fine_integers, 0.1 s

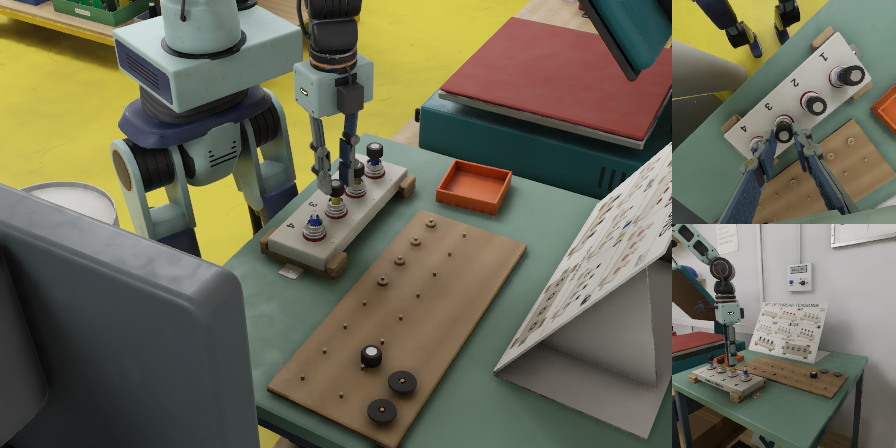R 430 -26 105, 0 0 -100, 10 100 0, 26. Base. Camera 1208 -640 771, -62 49 -61, 63 78 -1
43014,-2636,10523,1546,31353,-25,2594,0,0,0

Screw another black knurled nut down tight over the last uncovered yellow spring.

43014,-2631,10524,1549,31407,-132,3611,-2,2,0
